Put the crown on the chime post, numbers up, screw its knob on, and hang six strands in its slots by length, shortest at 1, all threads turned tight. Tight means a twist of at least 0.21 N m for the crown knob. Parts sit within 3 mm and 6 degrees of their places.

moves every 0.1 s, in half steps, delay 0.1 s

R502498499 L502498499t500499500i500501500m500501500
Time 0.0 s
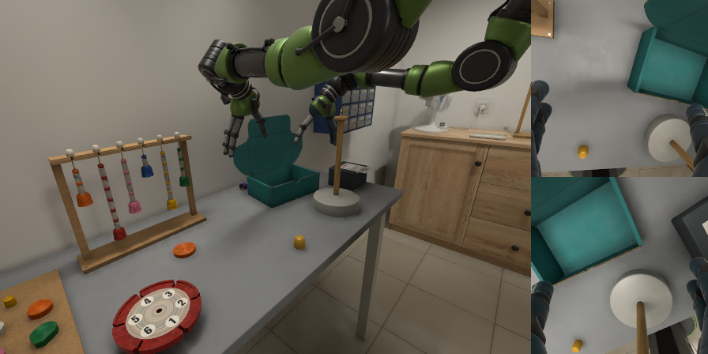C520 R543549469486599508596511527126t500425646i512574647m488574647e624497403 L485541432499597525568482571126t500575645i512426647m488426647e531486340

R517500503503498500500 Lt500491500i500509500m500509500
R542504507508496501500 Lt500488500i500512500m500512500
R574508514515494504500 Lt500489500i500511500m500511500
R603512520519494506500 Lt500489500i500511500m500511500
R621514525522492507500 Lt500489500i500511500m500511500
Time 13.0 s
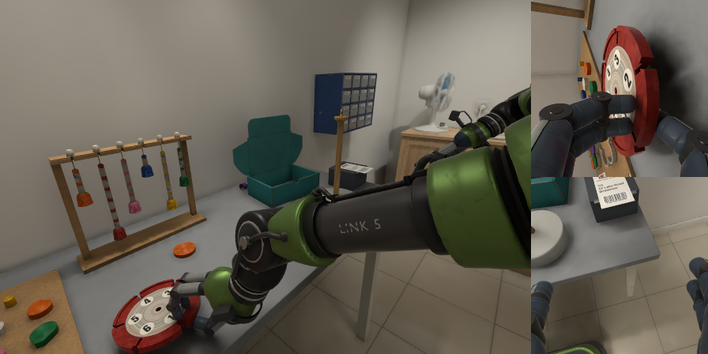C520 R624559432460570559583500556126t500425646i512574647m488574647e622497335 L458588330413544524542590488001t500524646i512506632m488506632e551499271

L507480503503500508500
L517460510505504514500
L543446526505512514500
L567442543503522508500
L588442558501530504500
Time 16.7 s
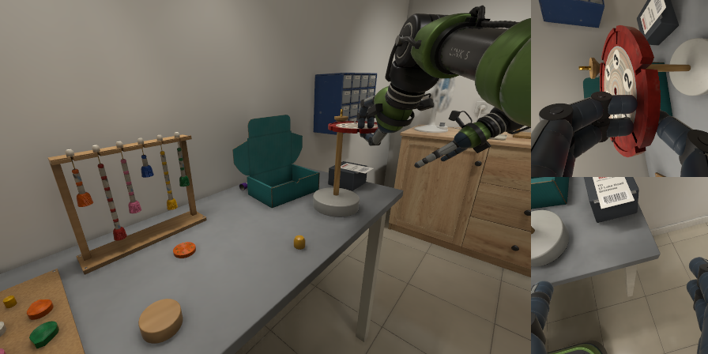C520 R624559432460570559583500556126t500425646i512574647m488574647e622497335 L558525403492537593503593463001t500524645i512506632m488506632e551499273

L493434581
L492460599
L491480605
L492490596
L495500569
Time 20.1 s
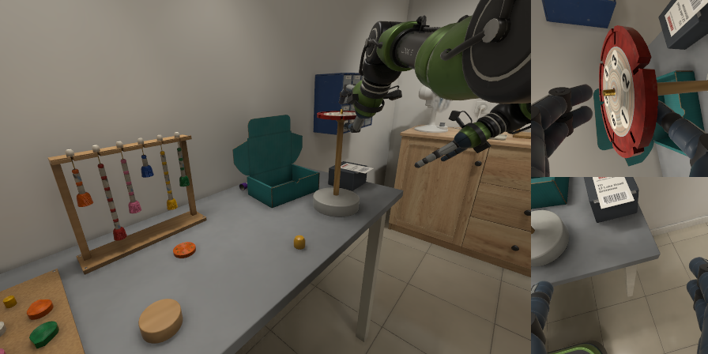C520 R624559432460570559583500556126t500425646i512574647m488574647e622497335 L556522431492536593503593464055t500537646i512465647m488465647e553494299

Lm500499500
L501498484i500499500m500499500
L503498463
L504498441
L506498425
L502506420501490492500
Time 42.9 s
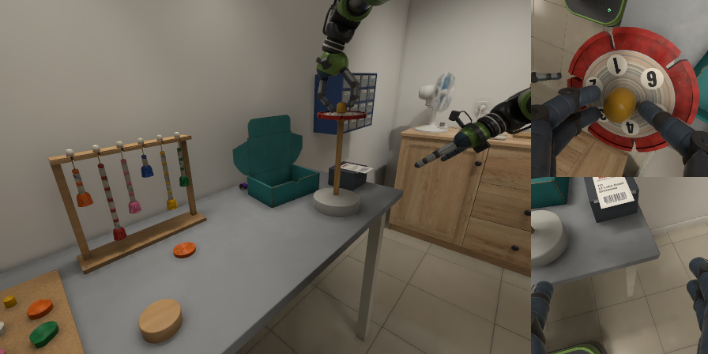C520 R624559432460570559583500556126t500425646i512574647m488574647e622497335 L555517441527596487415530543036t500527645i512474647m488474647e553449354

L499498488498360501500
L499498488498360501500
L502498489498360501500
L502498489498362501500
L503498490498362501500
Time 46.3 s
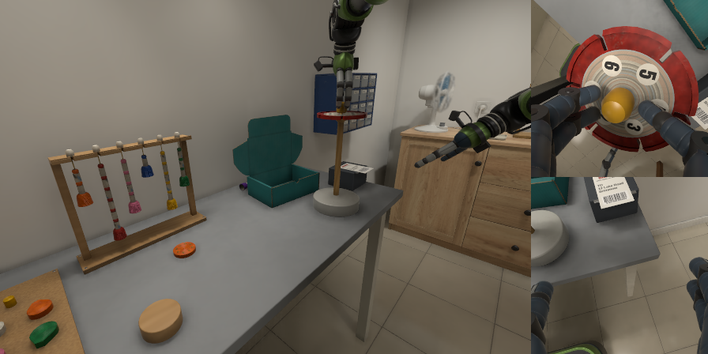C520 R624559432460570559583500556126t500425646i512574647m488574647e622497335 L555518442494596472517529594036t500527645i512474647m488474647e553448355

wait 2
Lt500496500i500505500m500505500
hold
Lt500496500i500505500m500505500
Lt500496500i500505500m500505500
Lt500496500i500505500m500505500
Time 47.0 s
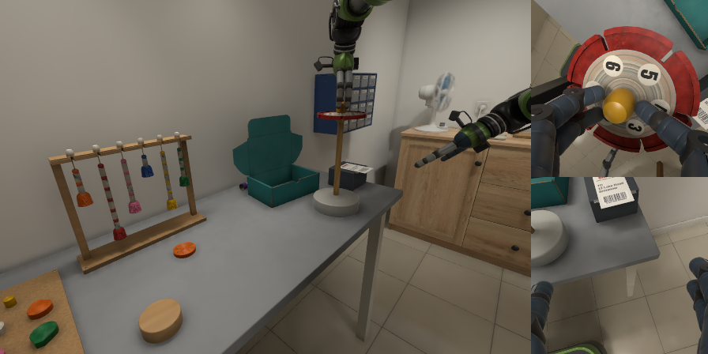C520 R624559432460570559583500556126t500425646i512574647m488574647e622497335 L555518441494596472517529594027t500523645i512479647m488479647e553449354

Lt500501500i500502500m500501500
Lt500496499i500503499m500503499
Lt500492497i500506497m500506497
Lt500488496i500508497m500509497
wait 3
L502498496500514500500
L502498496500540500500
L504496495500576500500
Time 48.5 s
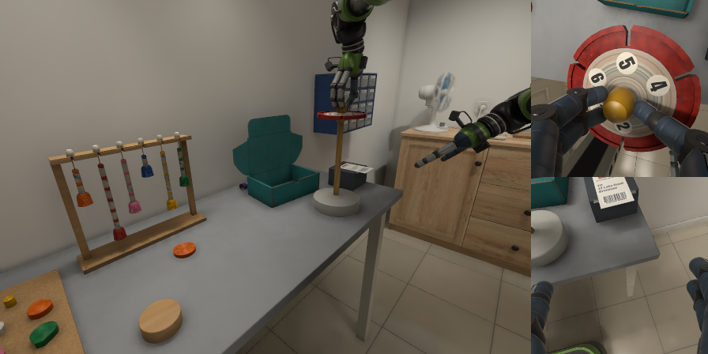C520 R624559432460570559583500556126t500425646i512574647m488574647e622497335 L556518441476595483577530556022t500521645i512481646m488482646e553449354

L502498489500640500500
L499498488500640500500
L497498490500640500500
L497498490499640498500
L496498491497640500500
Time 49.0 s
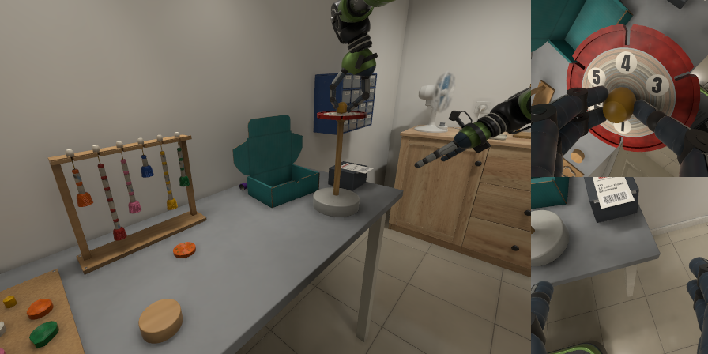C520 R624559432460570559583500556126t500425646i512574647m488574647e622497335 L556518440473596512587530462022t500521645i512481646m488482646e553450354

L494498492498640501500
L493498493498640501500
L493498493498638501500
L494498495498638501500
L493498497501640502500
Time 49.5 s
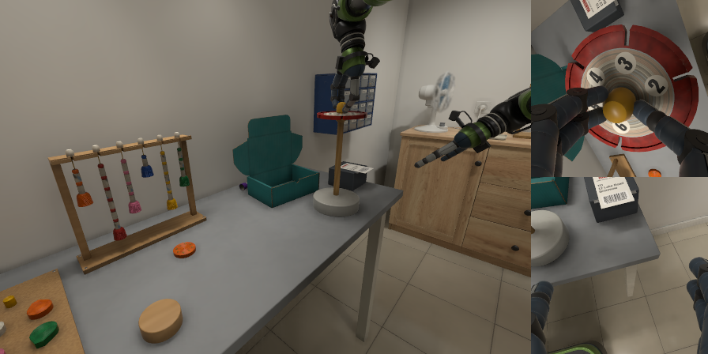C520 R624559432460570559583500556126t500425646i512574647m488574647e622497335 L555518440497596529512529405022t500520645i512481646m488482646e553449354

L493498497501640502500
L494498499501640502500
L496498501501640502500
L497498502501640502500
L497498502501640502500
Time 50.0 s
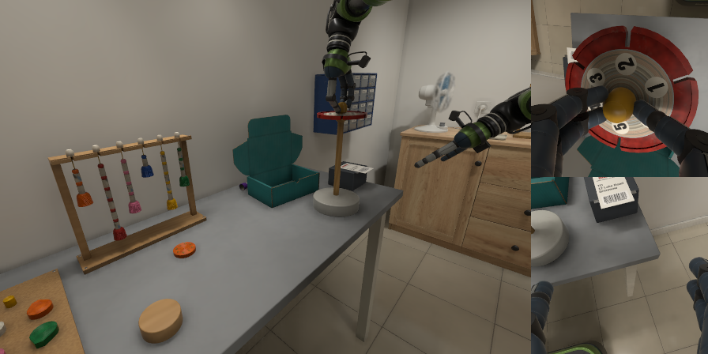C520 R624559432460570559583500556126t500425646i512574647m488574647e622497335 L555518440524595518425530441022t500520645i512481646m488482646e553449354

L500498503501640502500
L501498502501640502500
L501498502501640502500
L504498502503640500500
L506498501503640500500
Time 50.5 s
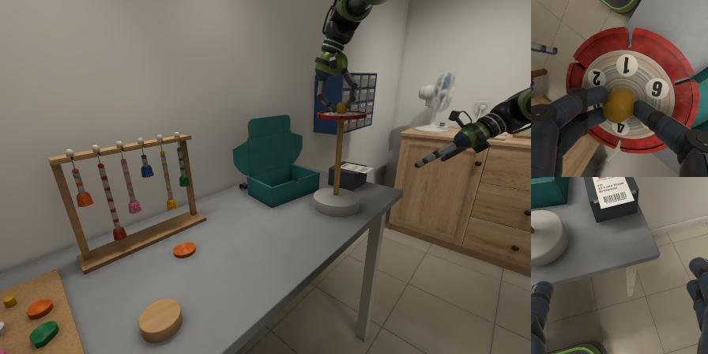C520 R624559432460570559583500556126t500425646i512574647m488574647e622497335 L555518441527596488411530535022t500520645i512481646m488482646e553448355

L506498501502636499500
L506498498502626499500
L504498499502598499500
L503498498503558498500
hold
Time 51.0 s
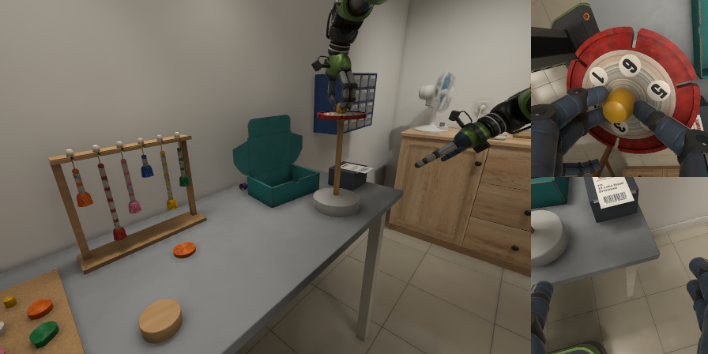C520 R624559432460570559583500556126t500425646i512574647m488574647e622497335 L555518441506596471477530593022t500520645i512481646m488482646e553448355

hold
hold
L499498496500500500500
hold
Lt500492498i500509497m500508497
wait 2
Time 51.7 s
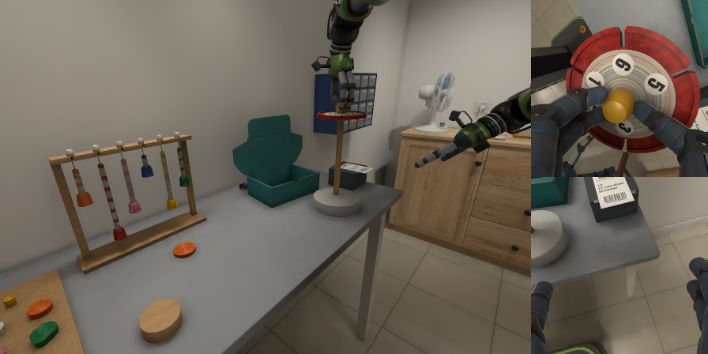C520 R624559432460570559583500556126t500425646i512574647m488574647e622497335 L555518441504596471487529595022t500521645i512481646m488482646e553449354

Lt500496499i500504499m500504499
Lt500500499i500500501m500500501
Lt500501500i500498500m500498500
Lt500503500i500497500m500497500
Lt500504500i500496499m500497499
Lt500504500i500496500m500497500
Lt500502500m500496500
Li500498500
L499498496500486500500t500501501i500498500
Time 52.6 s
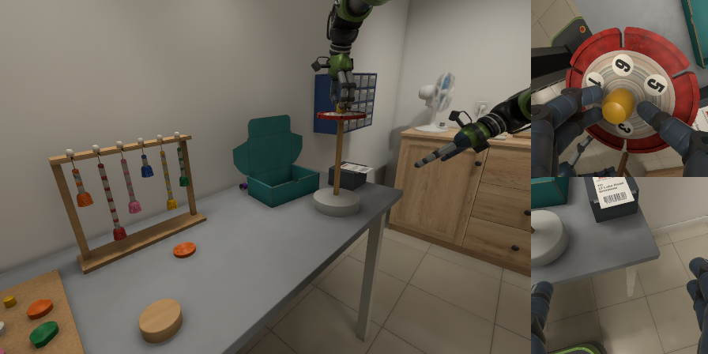C520 R624559432460570559583500556126t500425646i512574647m488574647e622497335 L555518441504596471487529595033t500526645i512476646m488477647e553449354

L499496496500460500500
L497496495500426500500m500499500
L495496493500394500500
L494496492500374500500
L493494490500364500500
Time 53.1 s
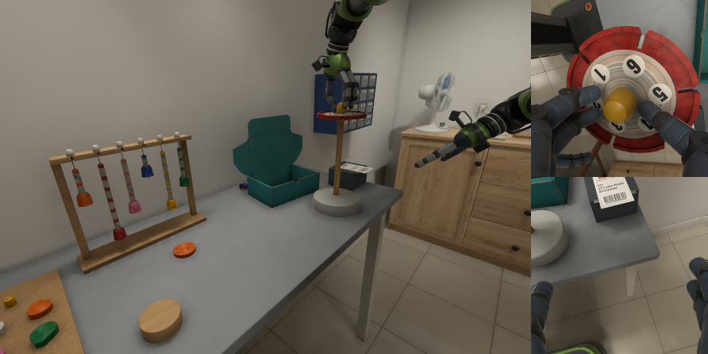C520 R624559432460570559583500556126t500425646i512574647m488574647e622497335 L555518441514596474454530584036t500527646i512474647m488474647e553448355

L496494491501360502500
L497496490500360503500
L499498488500360503500
L499498488498360501500
L500498490500360500500
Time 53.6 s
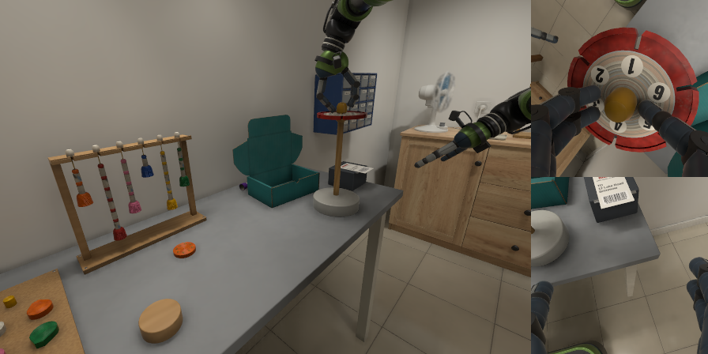C520 R624559432460570559583500556126t500425646i512574647m488574647e622497335 L555517440529596499404529505036t500527646i512474647m488474647e553449354

L500498490500360500500
L503498490500362500500
L503498490498362501500
L504496492497362500500
L505496494499360498500
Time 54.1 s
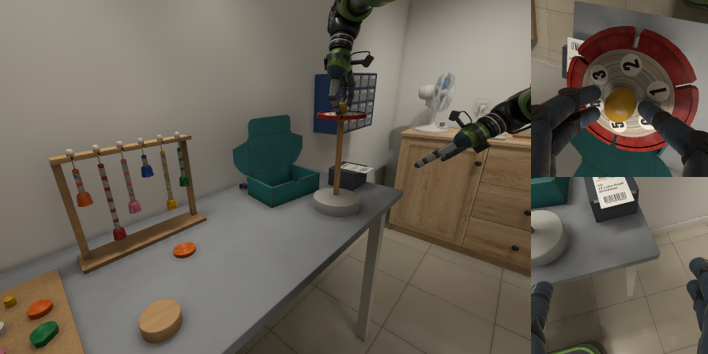C520 R624559432460570559583500556126t500425646i512574647m488574647e622497335 L555518440516596525447530420036t500527646i512474647m488474647e553450354

L505498494499360498500
L505498494500360500500
L505498497500360500500
L505498497499360498500
L504498499499360498500
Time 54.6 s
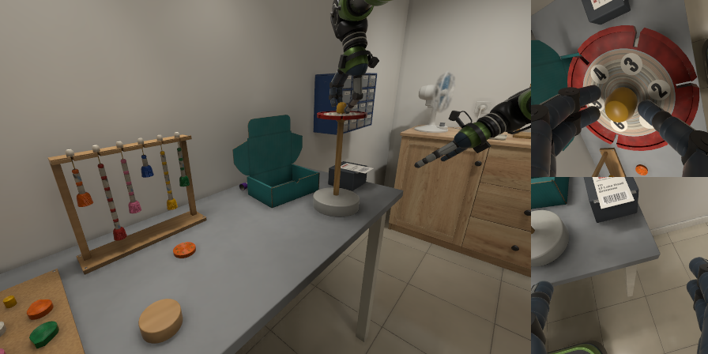C520 R624559432460570559583500556126t500425646i512574647m488574647e622497335 L556517440487595527541530414036t500527646i512474647m488474647e553449354

L504498499499360498500
L503498500502360499500
L501496502502360499500
L501498502502360499500
L500498503502360499500
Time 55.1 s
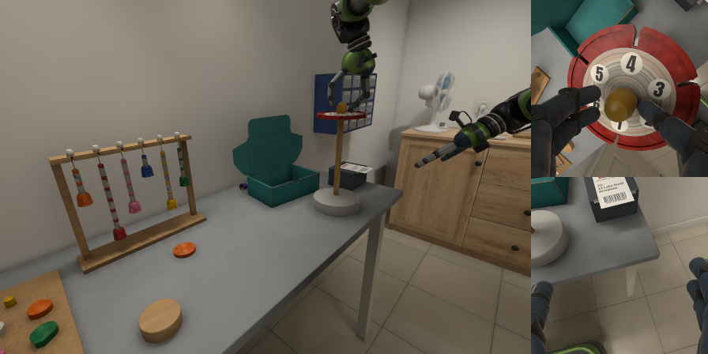C520 R624559432460570559583500556126t500425646i512574647m488574647e622497335 L556517441470596502595530492036t500527646i512474647m488474647e553448354

L498500501502360499500
L497498502502362499500
L497500502502366499500
L496498501503374500500
L497498500503402500500
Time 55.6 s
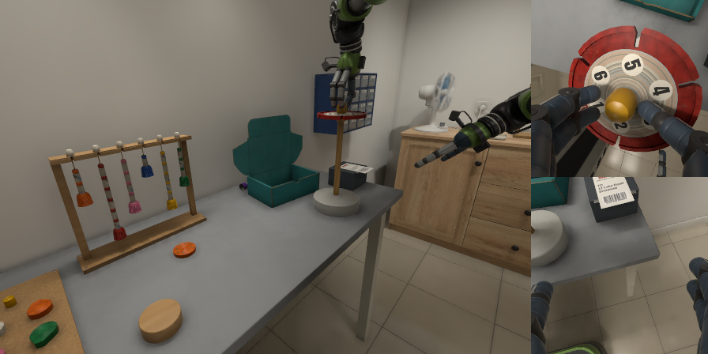C520 R624559432460570559583500556126t500425646i512574647m488574647e622497335 L555518441483596476556530578036t500527646i512474647m488474647e553448355

L499498498503442500500
hold
hold
hold
hold
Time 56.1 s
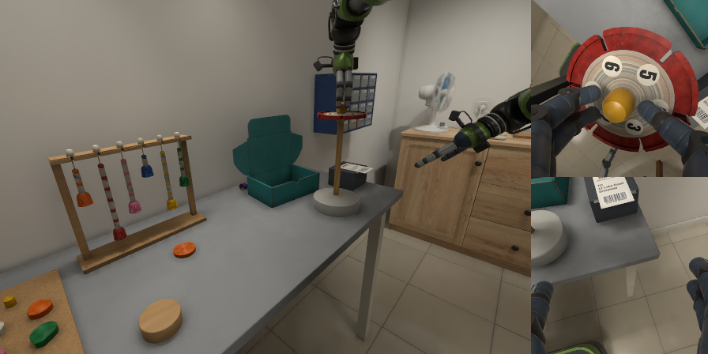C520 R624559432460570559583500556126t500425646i512574647m488574647e622497335 L555518442495596472517529594036t500527646i512474647m488474647e553449354

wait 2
Lt500495500i500505500m500506500
hold
Lt500494500i500505500m500506500
Lt500494500i500505500m500506500
Lt500497500i500505500m500501500
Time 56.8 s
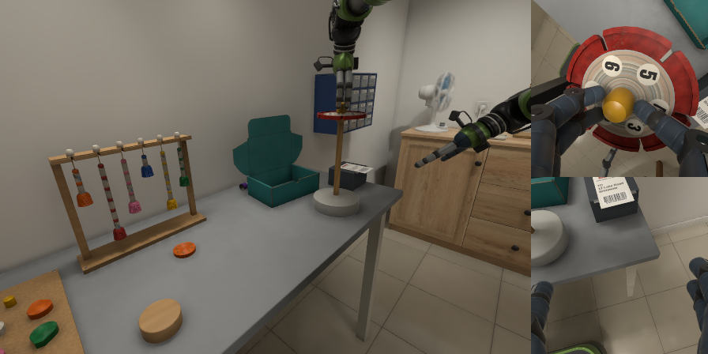C520 R624559432460570559583500556126t500425646i512574647m488574647e622497335 L555518442495596472517529594025t500521646i512480647m488479647e553449354

Lt500500499i500505500
Lt500495498i500502499m500505498
Lt500491497i500504498m500508497
Lt500490497i500505498m500508498
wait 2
Li500506498
L501498494500514500500m500508497
L503498493500542500500t500491497
L504498492498576501500
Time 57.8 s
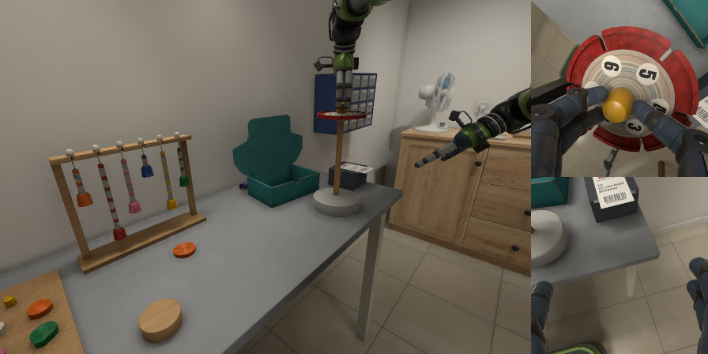C520 R624559432460570559583500556126t500425646i512574647m488574647e622497335 L555518441494596472521529593022t500520645i512481646m488481647e553449354

L506498491500606500500t500490497m500508498
L506498491500626500500i500507498
L505498489499636498500t500488496m500509498
L504498488499640498500
L502498486499640498500m500509497
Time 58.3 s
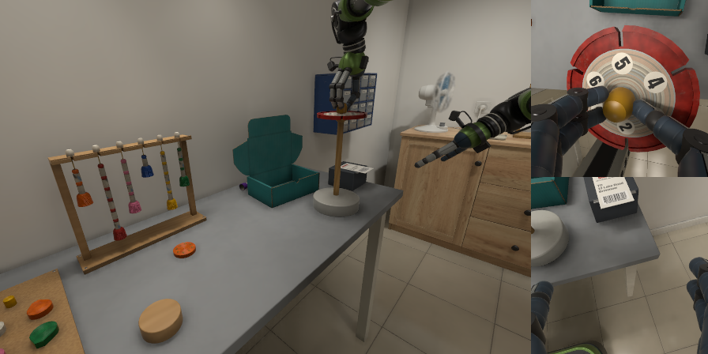C520 R624559432460570559583500556126t500425646i512574647m488574647e622497335 L556518441474595485583530548022t500520645i512481646m488481647e553449354

L501498487499640498500
L498498487499640498500
L496498488499640498500
L495498489500640500500
L495498489500640500500
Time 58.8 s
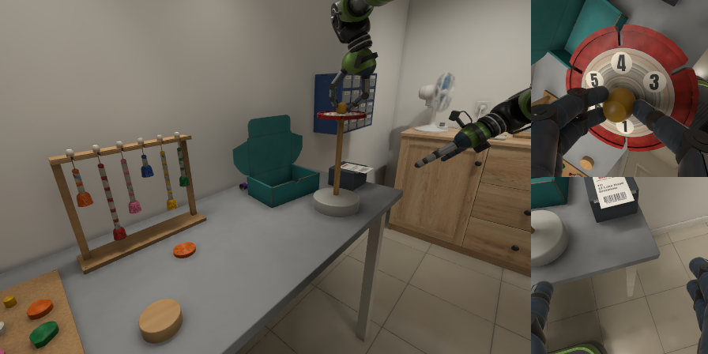C520 R624559432460570559583500556126t500425646i512574647m488574647e622497335 L556518440475596515583529453022t500520645i512481646m488481647e553449354

L493498490498640501500
L493498493498638501500
L491498494498638501500
L492498496498640501500
L493498497498640501500
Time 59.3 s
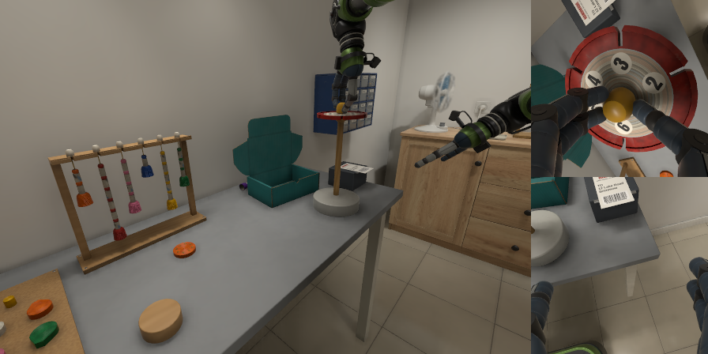C520 R624559432460570559583500556126t500425646i512574647m488574647e622497335 L555518440500596530502530404022t500520645i512481646m488481647e553450354

L493498500500640503500
L493498500501640502500
L496498501501640502500
L497498502501640502500
L498498504501640502500
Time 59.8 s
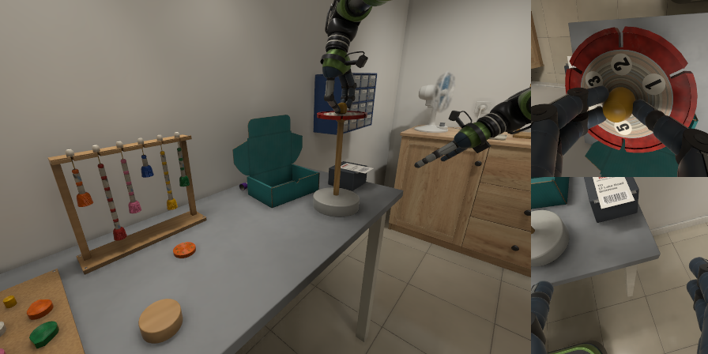C520 R624559432460570559583500556126t500425646i512574647m488574647e622497335 L555518440525596515419530449022t500520645i512481646m488481647e553449354

L500498503501640502500
L502498503501640502500
L504498502503640500500
L504498502503640500500
L506498501502640499500
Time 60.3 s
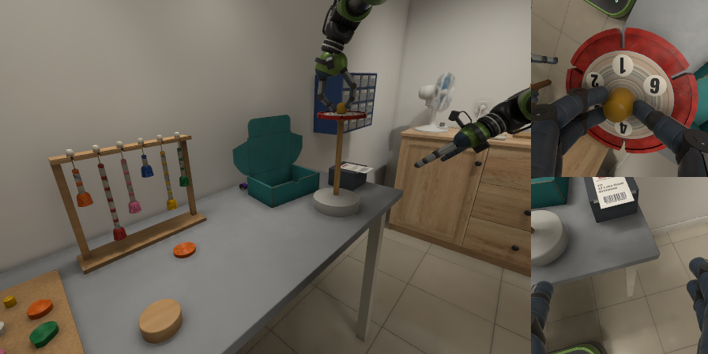C520 R624559432460571559583500556126t500425646i512574647m488574647e622497335 L554518441526596486415530544022t500520645i512482646m488481647e553448355

L507498500502636499500
L507498500502626499500
L506498498503598498500
L505498497503558498500
L502498496502526499500
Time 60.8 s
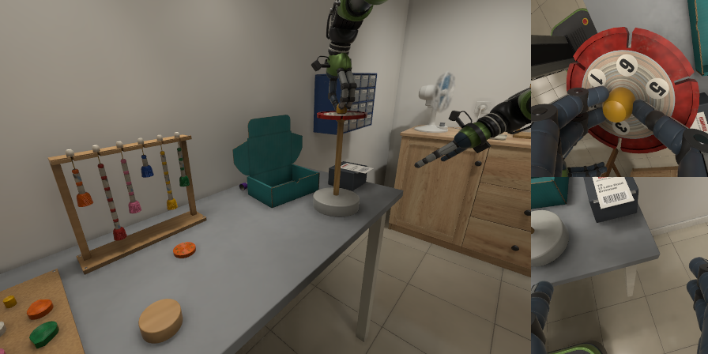C520 R624559432460570559583500556126t500425646i512574647m488574647e622497335 L555518441505596471481530594021t500520645i512482646m488481647e553448355

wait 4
Li500508497
hold
hold
Lt500494499i500504499m500504499
Lt500499500i500500501m500501500
Lt500501500i500498500m500499500
Lt500503500i500497500m500497500
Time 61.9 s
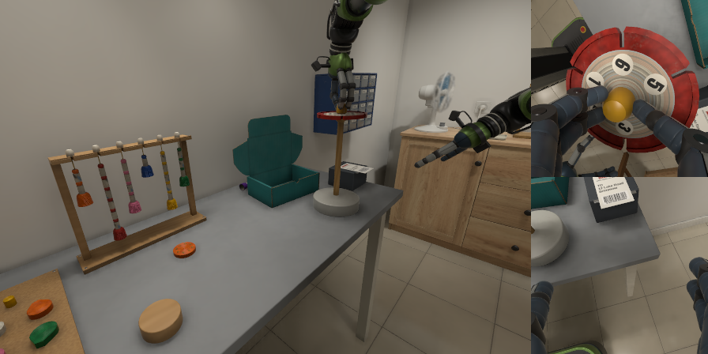C520 R624559432460570559583500556126t500425646i512574647m488574647e622497335 L555518442504596471487529595025t500521646i512480647m488480647e553448355

Lt500504500i500496500m500496500
Lt500506500i500495500m500494500
Lt500504500
hold
Lm500499500
Li500499500
L499498496502484499500
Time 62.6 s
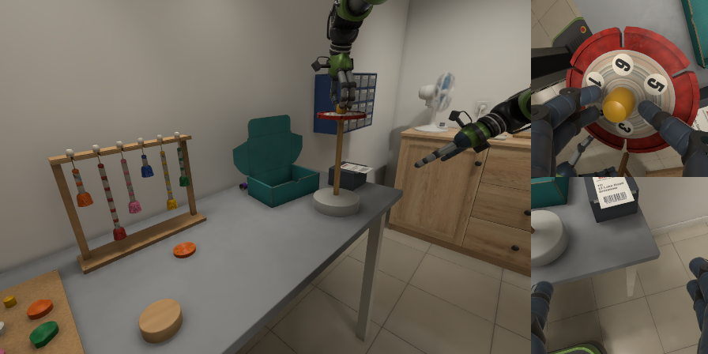C520 R624559432460570559583500556126t500425646i512574647m488574647e622497335 L555518441504596471487529595036t500527646i512475647m488474647e553448355

L498498494500458500500
L495496493500424500500
L494496492500394500500
L494494492501374502500
L496496491501364502500
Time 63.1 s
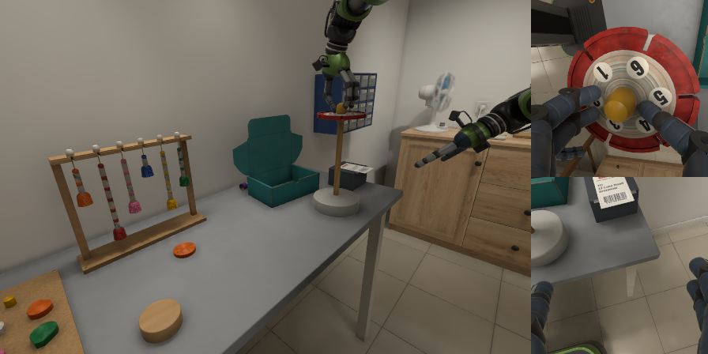C520 R624559432460570559583500556126t500425646i512574647m488574647e622497335 L555518441517595476446530579036t500527646i512474647m488474647e553448355

L496496491501362502500
L497496490500362500500
L497496490498360501500
L499496488498360501500
L500498490498360501500
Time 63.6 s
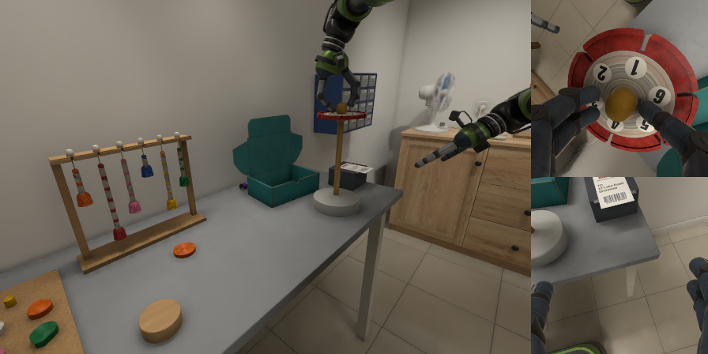C520 R624559432460570559583500556126t500425646i512574647m488574647e622497335 L555517440530596502405530495036t500527646i512474647m488474647e553450354

L503498490500362500500
L503498490500360500500
L503498490498360501500
L504498492498360501500
L505496494497362500500
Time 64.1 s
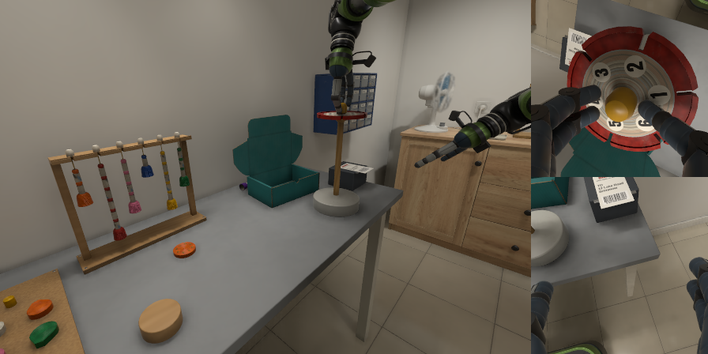C520 R624559432460570559583500556126t500425646i512574647m488574647e622497335 L555517440513596526456529415036t500527646i512474647m488474647e553450354

L505498494499362498500
L505498494499360498500
L504498495500360500500
L505498497500360500500
L504498499500360500500
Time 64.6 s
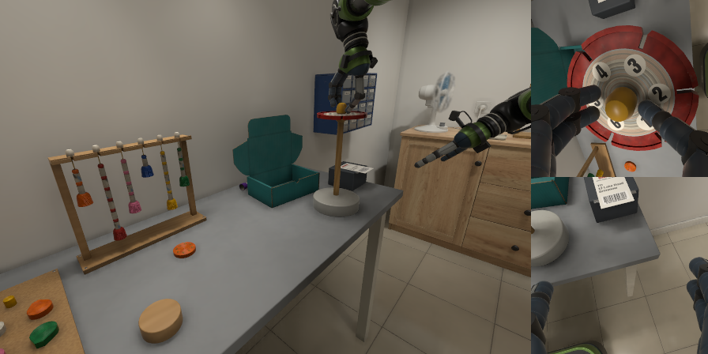C520 R624559432460570559583500556126t500425646i512574647m488574647e622497335 L556517440484596525550529419036t500527646i512474647m488474647e553449354

L504498499500360497500
L503498500500360497500
L501498502502360499500
L500498503502360499500
L500498503502360499500
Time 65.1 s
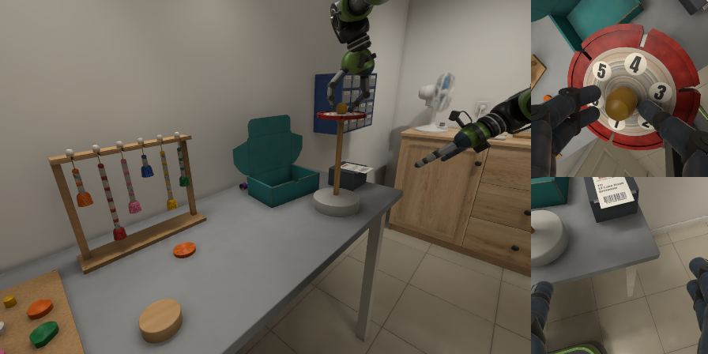C520 R624559432460570559583500556126t500425646i512574647m488574647e622497335 L556517440470596499596530502036t500527646i512474647m488474647e553448354

L500498503502360499500
L498498501502360499500
L497498502502366499500
L496500501503376500500
L497500500501404502500
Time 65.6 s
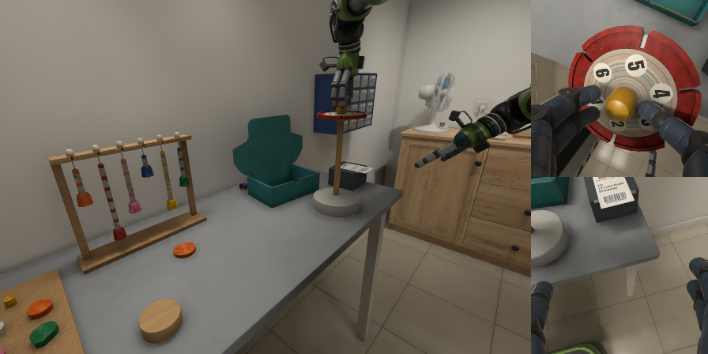C520 R624559432460570559583500556126t500425646i512574647m488574647e622497335 L555517441486596474548529583036t500527646i512474647m488474647e553448355

L499500498501442502500
hold
hold
hold
hold
hold
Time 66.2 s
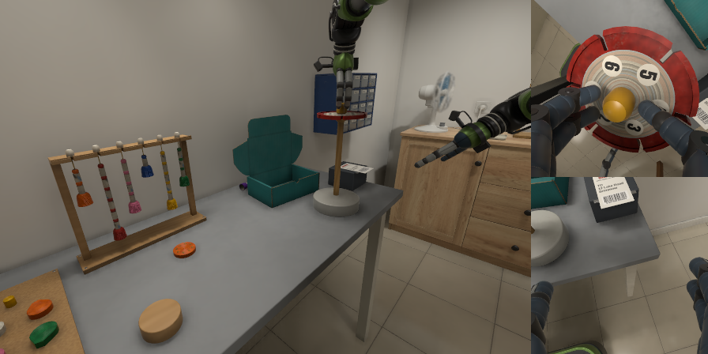C520 R624559432460570559583500556126t500425646i512574647m488574647e622497335 L555518441494596471517529594036t500527646i512474647m488474647e553448355

hold
Lt500494500i500505500m500506500
hold
Lt500494500i500505500m500506500
Lt500494500i500505500m500506500
Lt500499500i500505500m500506500
Li500502500m500501499
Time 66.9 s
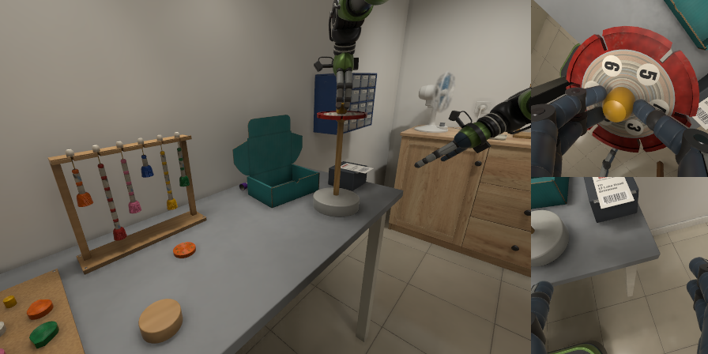C520 R624559432460570559583500556126t500425646i512574647m488574647e622497335 L555518442494596471517529594024t500521646i512480647m488480648e553448355

Lt500494498i500503499m500504498
Lt500489496i500505498m500507497
Lt500486495i500508497m500509497
hold
Lt500488496m500509497
hold
L501496494502514499500
L503494493500540500500
L504494492500574500500
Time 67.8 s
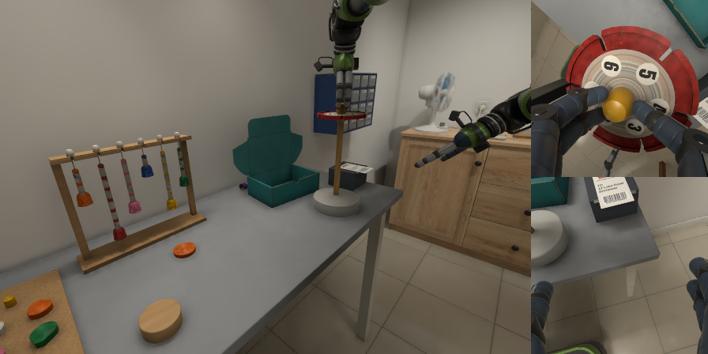C520 R624559432460570559583500556126t500425646i512574647m488574647e622497335 L555518442493596472521529593021t500520645i512481646m488481647e553448355

L506494491500606500500
L505496489500628500500
L505496489500638500500
L504496488499640498500
L501496487499640498500
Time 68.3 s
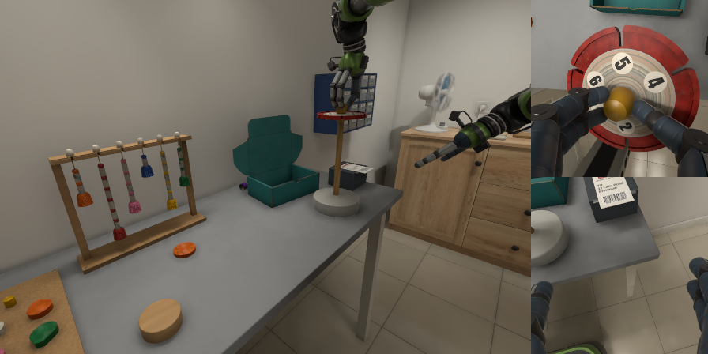C520 R624559432460570559583500556126t500425646i512574647m488574647e622497335 L556518441474595485582530548021t500520645i512482646m488482646e553449354

L501496487499640498500
L498498487499640498500
L496496488499642498500
L495496489499642498500
L493496490497640500500
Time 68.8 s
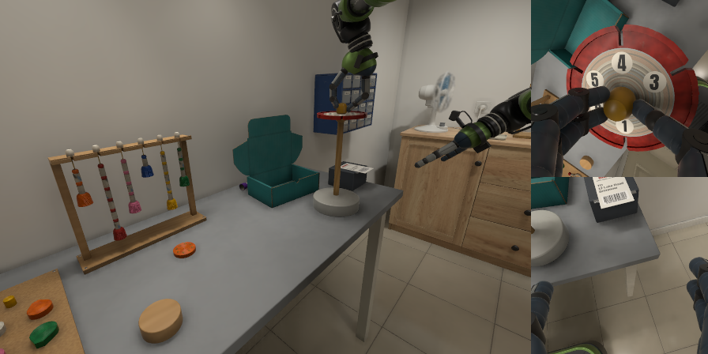C520 R624559432460570559583500556126t500425646i512574647m488574647e622497335 L556518440474596515583530453020t500520645i512482646m488482646e553450354

L493496490498640501500
L493496493498640501500
L491498494498640501500
L492496496498640501500
L492496499498640501500
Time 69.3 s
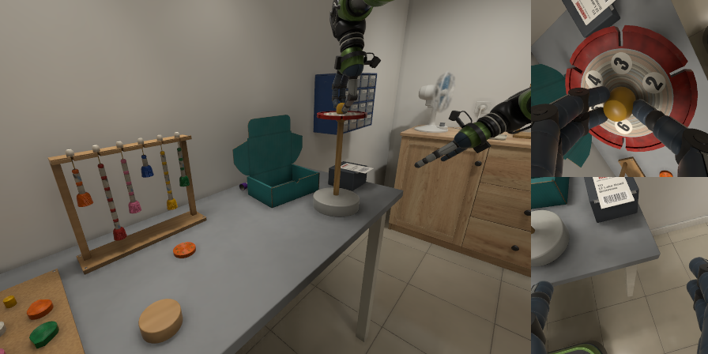C520 R624559432460570559583500556126t500425646i512574647m488574647e622497335 L555518440500596530503529404020t500520645i512482646m488482646e553450354

L492496499500642503500
L493496500501642502500
L494498502501642502500
L497498502501640502500
L498496504501642502500
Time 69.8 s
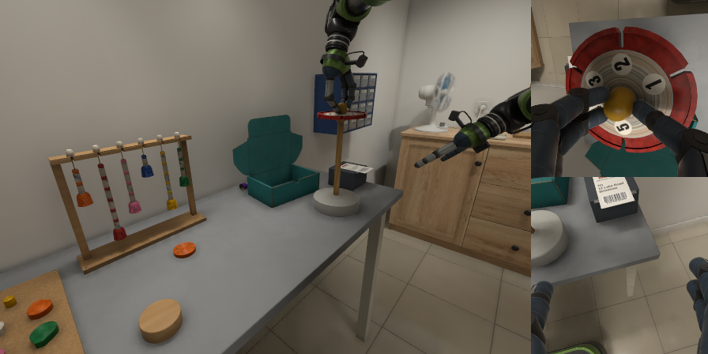C520 R624559432460570559583500556126t500425646i512574647m488574647e622497335 L554518440526595515419530449020t500520645i512482646m488482646e553449354

L500496503501642502500
L502496503502642503500
L502498503504640502500
L504498502503640500500
L506498501503642500500
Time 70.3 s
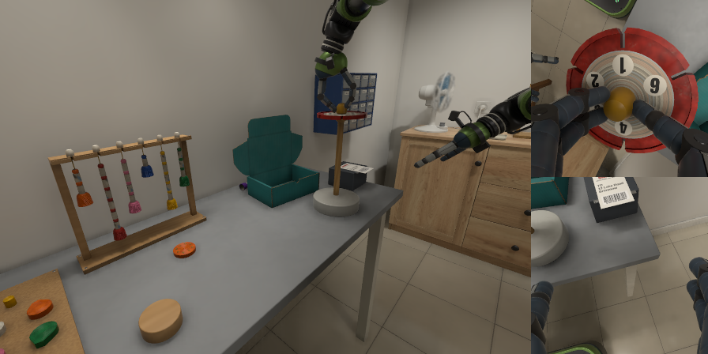C520 R624559432460571559583500556126t500425646i512574647m488574647e622497335 L554518441526595486415530544020t500520645i512483646m488482646e553448355

L507498500503636500500
L507498500503628500500
L506498498503600500500
L503498498502560499500
hold
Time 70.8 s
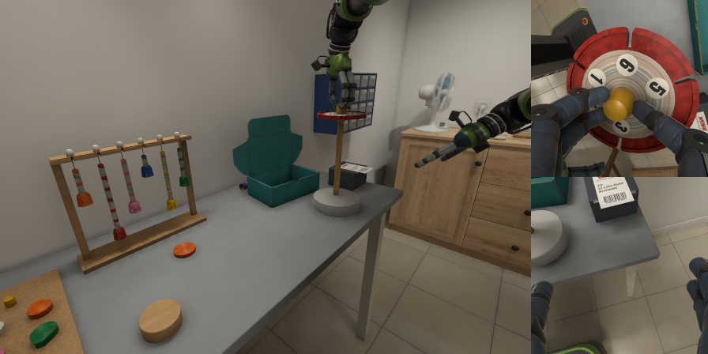C520 R624559432460570559583500556126t500425646i512574647m488574647e622497335 L555518441505596471481529594020t500520645i512483646m488482646e553448355

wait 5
Lt500494498i500503499m500504499
Lt500501500i500501500m500501500
Lt500502500i500499500m500499500
Lt500503500i500497500m500497500
Lt500503500i500496500m500496500
Lt500505500i500493500m500494500
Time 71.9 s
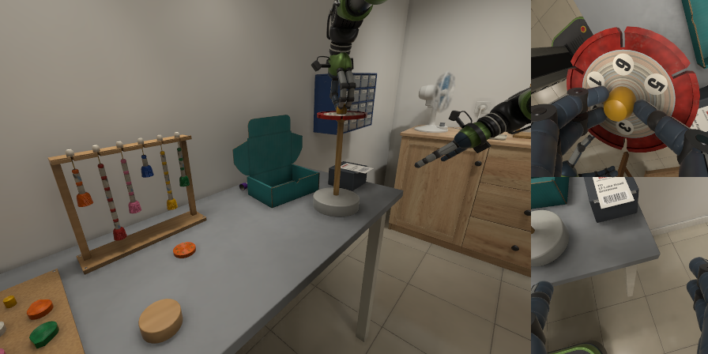C520 R624559432460570559583500556126t500425646i512574647m488574647e622497335 L555518441504596471487529595024t500522646i512481646m488481647e553448355

Li500495500m500495500
hold
Li500498500m500498500
hold
L498496494503486500500
L498494494506460501500
